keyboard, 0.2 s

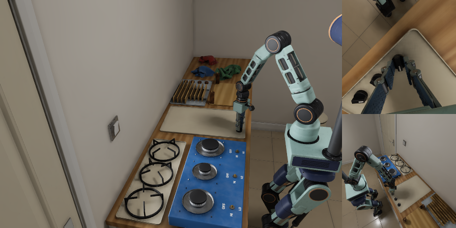R 379 996 1473, -1 100 0, -67 -1 -74, 25. Base. Camera 1886, -3 51 86, 100 5 0

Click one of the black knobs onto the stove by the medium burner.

> f2
